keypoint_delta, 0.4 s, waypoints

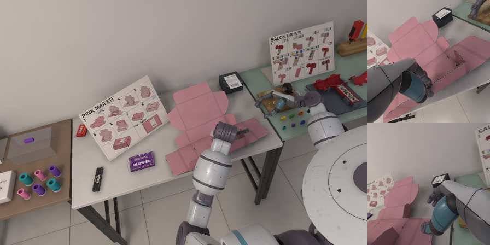R 314 1073 947, -79 56 -24, -34 -8 94, 64, tips 21 16 154, 30 101 155, 6 101 155. L 70 1095 722, 7 98 -16, 36 -17 -92, 0, tips 23 -48 153, 31 -66 154, 7 -65 154. Base. Camera 2029, -8 77 64, 99 11 0

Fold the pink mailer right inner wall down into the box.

R515550507501496472484486536t500482500i500517500m500518500 L483449540512489471512495469t503469486i498517492m500512494 B500500500
